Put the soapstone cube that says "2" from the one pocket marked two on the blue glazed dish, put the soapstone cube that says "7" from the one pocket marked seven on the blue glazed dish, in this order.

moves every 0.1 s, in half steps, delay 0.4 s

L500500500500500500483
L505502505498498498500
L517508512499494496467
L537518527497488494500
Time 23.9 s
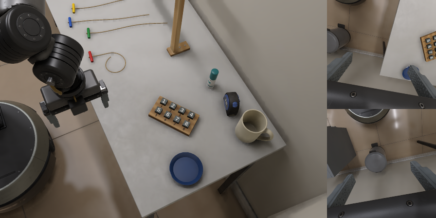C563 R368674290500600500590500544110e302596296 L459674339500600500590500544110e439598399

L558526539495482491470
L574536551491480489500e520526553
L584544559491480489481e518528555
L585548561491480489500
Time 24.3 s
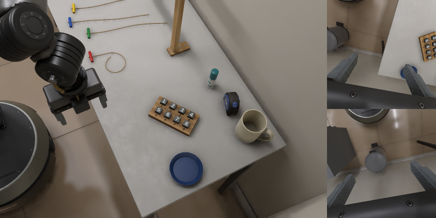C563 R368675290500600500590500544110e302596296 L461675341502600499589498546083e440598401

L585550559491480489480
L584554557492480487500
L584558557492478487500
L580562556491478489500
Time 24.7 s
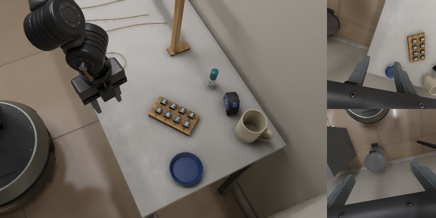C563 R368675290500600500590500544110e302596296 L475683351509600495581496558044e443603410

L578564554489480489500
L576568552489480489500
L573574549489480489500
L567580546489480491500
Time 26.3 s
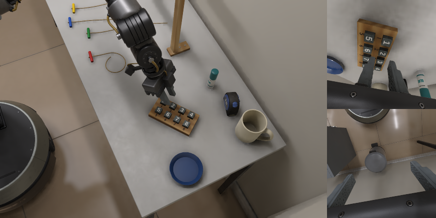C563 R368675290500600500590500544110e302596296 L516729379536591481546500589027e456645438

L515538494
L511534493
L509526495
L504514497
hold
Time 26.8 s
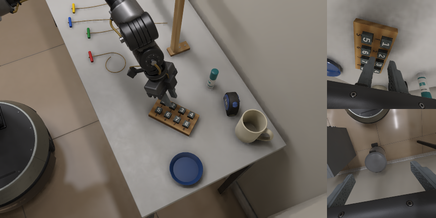C563 R368675290500600500590500544110e302596296 L518733379536591481547500588027e457649438

hold
L500498500500500500474
hold
L500500500
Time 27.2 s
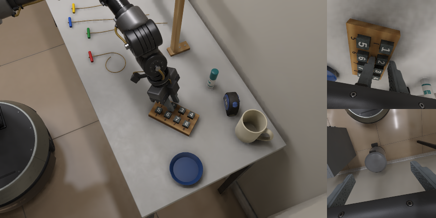C563 R368675290500600500590500544110e302596296 L520739378536591481547500588027e459654436

hold
hold
hold
L500494500
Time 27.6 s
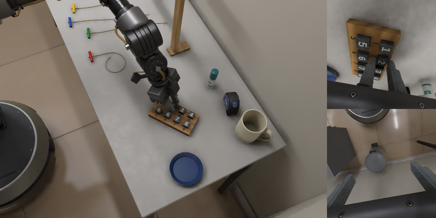C563 R368675290500600500590500544110e302596296 L520739378536591481547500588020e459654436

L500486500
L500472500
L500460496
L502454482
L504452464e512558485
L503460460e519612474
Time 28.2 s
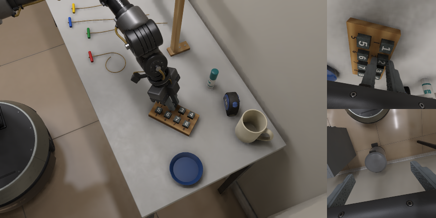C563 R368675290500600500590500544110e302596296 L520738377536591481547500588019e459654436

L502478468e516600470
Re500498496 L501492476e512556469
L503494476e509518473
L501492474e511510473
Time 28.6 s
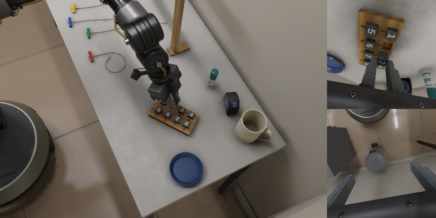C563 R368674290500600500590500544110e302596296 L520729374536591480547500588019e459656435

L501492476
L501494478
L501496478e507506479
L503496478e506496481
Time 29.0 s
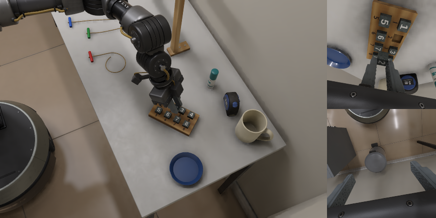C563 R368675290500600500590500544110e302596296 L521726369536591481547500588019e462669430

L503494476e507494479
L501492476e507494479
L504496454e511494457
L508498420e515496423
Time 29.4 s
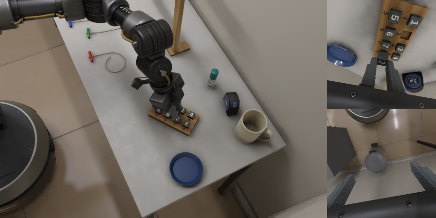C563 R368674290500600500590500544110e302596296 L521725364536591481547500588019e463671425

L512502389e515500395
Re500500498 L511510378e510494384
L512520389e505490394
L510530404
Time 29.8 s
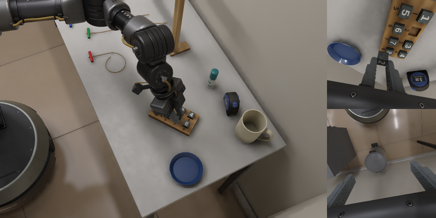C563 R368674290500600500590500544110e302597296 L522724359536591481547500588019e465670420

L508534434
L503534462
L502526486
hold
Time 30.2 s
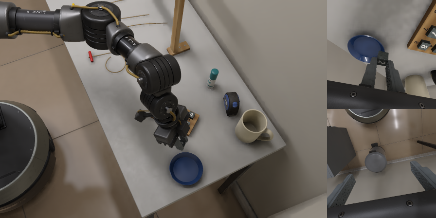C563 R368675290500600500590500544110e302597296 L525726337535592481547500588019e467669399

hold
hold
hold
L496514498
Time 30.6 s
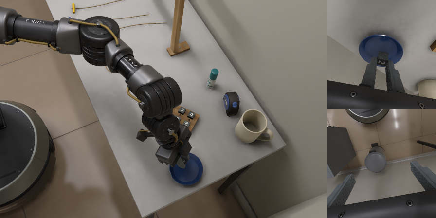C563 R368675290500600500590500544110e302597296 L526732328536591481547500588019e466671390

L494528497
L494534497
L498528500500500500510
L498516500500500500508
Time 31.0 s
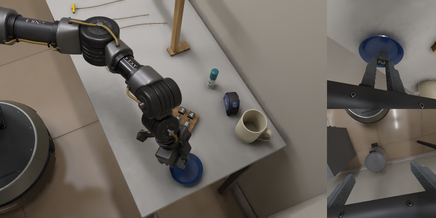C563 R368675290500600500590500544110e302597296 L526733327536591481547500588019e467671390

L498506500
hold
L500500500
hold
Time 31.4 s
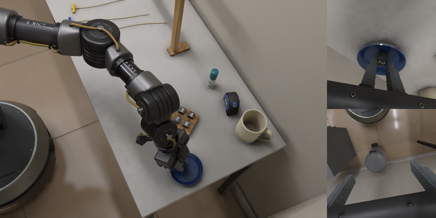C563 R368675290500600500590500544110e302597296 L525739327536591481547500588020e466674390

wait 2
L500484500
L500466504
L497444526
L491434555
L487442587e505468589
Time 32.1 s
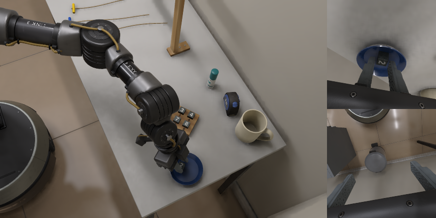C563 R368675290500600500590500544110e302597296 L525739327536591481547500588027e466674390

L485458607e499474609
L483480619e493480620
L483496619
L484510611
